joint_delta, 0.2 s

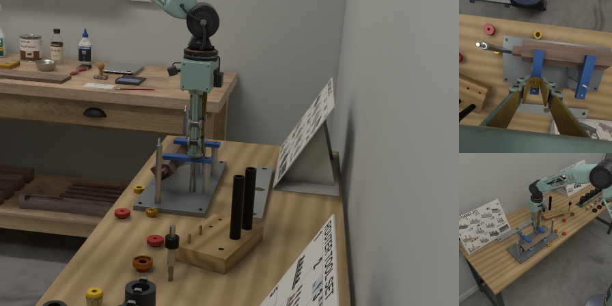R joints 12 33 91 0 56 -167, 823 -165 998, 0 0 -100, 42 91 0, 31. Torso joints 13. Camera 386 -1909 1558, 28 91 -30, 96 -27 6

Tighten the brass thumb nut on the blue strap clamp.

R500500500500500620471
